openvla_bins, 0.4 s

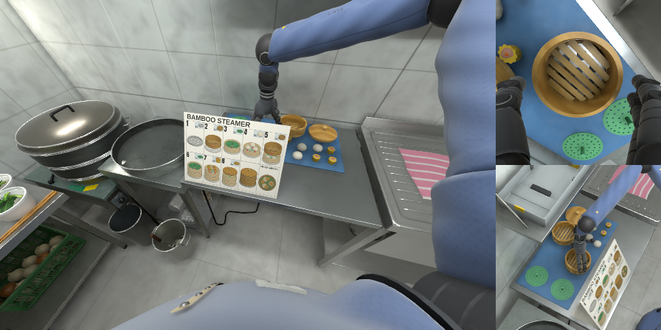R 82 -170 832, 1 66 75, -89 35 -30, 152, tips 0 -92 177, 15 90 178, -15 91 178. Base. Camera 620, 0 -66 -75

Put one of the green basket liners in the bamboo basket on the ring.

120 121 124 128 128 128 253 128 133 128 128 123 128 128 123 128 128 128 128
